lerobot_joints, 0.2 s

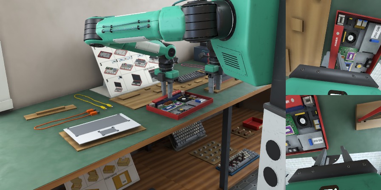R joints 82 26 -108 118 -107 74 71, 423 -51 61, 0 2 -100, 41 -91 -1, 49. L joints 82 39 -108 110 75 -69 8, 504 155 40, 1 -3 -100, -92 -40 0, 24. Torso joints 673. Base. Camera -861 807 582, 88 -34 -34, -37 -93 -3
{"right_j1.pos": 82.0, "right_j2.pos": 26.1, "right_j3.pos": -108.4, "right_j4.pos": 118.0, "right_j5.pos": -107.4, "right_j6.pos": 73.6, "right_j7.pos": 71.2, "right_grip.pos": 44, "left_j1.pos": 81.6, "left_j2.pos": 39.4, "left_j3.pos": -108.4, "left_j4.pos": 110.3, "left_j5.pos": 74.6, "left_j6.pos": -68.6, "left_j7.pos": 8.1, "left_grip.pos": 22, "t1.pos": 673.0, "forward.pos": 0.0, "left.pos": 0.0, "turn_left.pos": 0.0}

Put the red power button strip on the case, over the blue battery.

{"right_j1.pos": 82.1, "right_j2.pos": 26.1, "right_j3.pos": -108.4, "right_j4.pos": 118.0, "right_j5.pos": -107.3, "right_j6.pos": 73.6, "right_j7.pos": 71.1, "right_grip.pos": 44, "left_j1.pos": 81.9, "left_j2.pos": 39.1, "left_j3.pos": -109.7, "left_j4.pos": 110.2, "left_j5.pos": 73.9, "left_j6.pos": -67.3, "left_j7.pos": 8.6, "left_grip.pos": 35, "t1.pos": 672.5, "forward.pos": -0.1, "left.pos": 0.0, "turn_left.pos": 0.0}
